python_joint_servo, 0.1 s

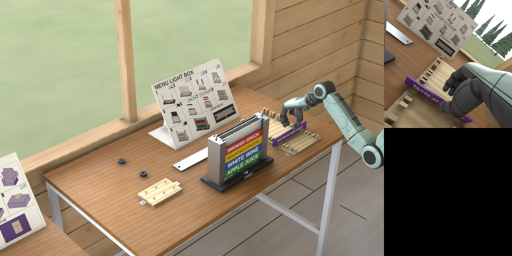R joints 83 18 103 6 -81 -8, 190 -600 68, 2 -6 -100, 28 -96 6, 26, tips 19 34 149, 31 79 150, 8 79 150, -13 48 80. Torso joints 652. Base. Camera 1550 1085 1344, -39 -76 -52, -89 46 -1
arm.servo_j([1.457, 0.323, 1.800, 0.107, -1.420, -0.144])
arm.gripper.move(0.026)
arm.move_thumb(0.019, 0.034, 0.149)
arm.move_index(0.031, 0.079, 0.150)
arm.move_middle(0.008, 0.079, 0.150)
arm.move_ring(-0.013, 0.048, 0.080)
torso.move(0.652)
base.move(0.000, 0.000, 0.000)

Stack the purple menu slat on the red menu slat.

arm.servo_j([1.457, 0.316, 1.789, 0.107, -1.402, -0.146])
arm.gripper.move(0.016)
arm.move_thumb(0.020, 0.040, 0.149)
arm.move_index(0.031, 0.074, 0.150)
arm.move_middle(0.008, 0.073, 0.149)
